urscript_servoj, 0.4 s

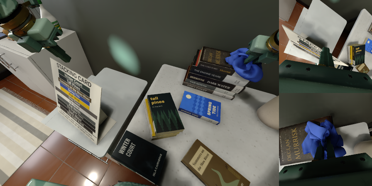R joints 116 57 -99 91 97 -86 79, 655 -380 948, 48 -14 -86, -28 -96 0, 9. L joints 110 73 -74 118 131 -106 78, 493 309 1005, 29 -20 -93, -6 -98 19, 0. Torso joints 210. Base. Head 9 52. Camera 199 10 1236, 61 9 -78, 15 -99 0
servoj([2.0197, 0.9897, -1.7223, 1.5898, 1.6961, -1.4937, 1.3791]) # right
rq_move(234) # right
servoj([1.9154, 1.2726, -1.2947, 2.0581, 2.2823, -1.8459, 1.3665]) # left
rq_move(255) # left
set_torso([0.210])
set_base([0.000, 0.000, 0.0000])
set_head([0.1500, 0.9002])

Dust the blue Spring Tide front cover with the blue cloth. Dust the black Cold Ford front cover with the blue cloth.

servoj([1.9954, 0.7239, -1.7229, 1.5016, 1.6884, -1.5439, 1.5794]) # right
rq_move(244) # right
servoj([1.9148, 1.2718, -1.2949, 2.0559, 2.2818, -1.8455, 1.3649]) # left
